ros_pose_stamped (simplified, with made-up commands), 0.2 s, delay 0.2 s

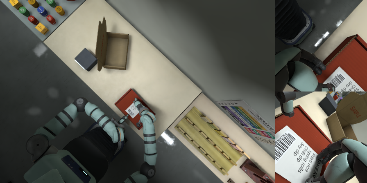R 589 -3 868, 10 -1 -99, 18 98 1, 43, tips 13 12 105, 18 68 106, 3 67 105. L 472 5 894, 83 8 -56, 56 -12 82, 31, tips 13 -18 104, 18 -61 105, 4 -61 106. Base. Camera 587 -2 2084, 5 6 -100, 69 -72 0
right_pose: {position: {x: 0.5889, y: -0.0031, z: 0.8682}, orientation: {x: 0.090, y: 0.995, z: 0.001, w: 0.051}}
right_gripper: {position: 0.0428}
right_thumb: {thumb_x: 0.0133, thumb_y: 0.0117, thumb_z: 0.1045}
right_index: {index_x: 0.0181, index_y: 0.0677, index_z: 0.1058}
right_middle: {middle_x: 0.0032, middle_y: 0.0666, middle_z: 0.1051}
left_pose: {position: {x: 0.4721, y: 0.0049, z: 0.8945}, orientation: {x: 0.646, y: 0.601, z: 0.375, w: 0.284}}
left_gripper: {position: 0.0307}
left_thumb: {thumb_x: 0.0128, thumb_y: -0.0176, thumb_z: 0.1043}
left_index: {index_x: 0.0176, index_y: -0.0611, index_z: 0.1055}
left_middle: {middle_x: 0.0038, middle_y: -0.0608, middle_z: 0.1055}
base: {forward: 0.0000, left: 0.0000, turn_left: 0.000}

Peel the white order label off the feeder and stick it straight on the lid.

right_pose: {position: {x: 0.5493, y: -0.0014, z: 0.8667}, orientation: {x: 0.090, y: 0.995, z: -0.003, w: 0.051}}
right_gripper: {position: 0.0430}
right_thumb: {thumb_x: 0.0129, thumb_y: 0.0117, thumb_z: 0.1050}
right_index: {index_x: 0.0175, index_y: 0.0671, index_z: 0.1050}
right_middle: {middle_x: 0.0033, middle_y: 0.0668, middle_z: 0.1052}
left_pose: {position: {x: 0.4636, y: 0.0962, z: 0.9132}, orientation: {x: 0.633, y: 0.590, z: 0.397, w: 0.306}}
left_gripper: {position: 0.0621}
left_thumb: {thumb_x: 0.0128, thumb_y: -0.0016, thumb_z: 0.1043}
left_index: {index_x: 0.0176, index_y: -0.0771, index_z: 0.1055}
left_middle: {middle_x: 0.0038, middle_y: -0.0768, middle_z: 0.1055}
base: {forward: 0.0001, left: -0.0001, turn_left: 0.000}
